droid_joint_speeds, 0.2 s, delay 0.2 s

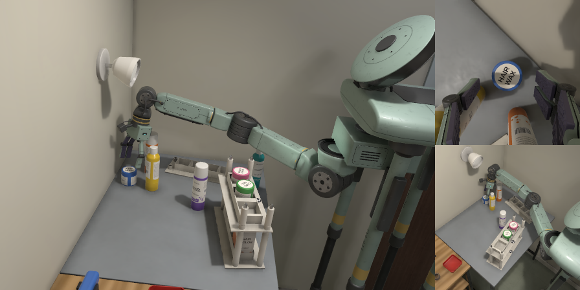R joints 42 96 -79 47 -86 92 -36, 909 -177 98, 16 15 -98, 68 -73 0, 83. Torso joints 602. Base. Camera 615 1084 800, -1 -90 -43, -99 -4 11

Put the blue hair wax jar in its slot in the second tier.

[-0.03, 0.00, 0.01, -0.06, 0.02, 0.01, -0.03, 0.31, 0.000, 0.000, 0.000, 0.00]
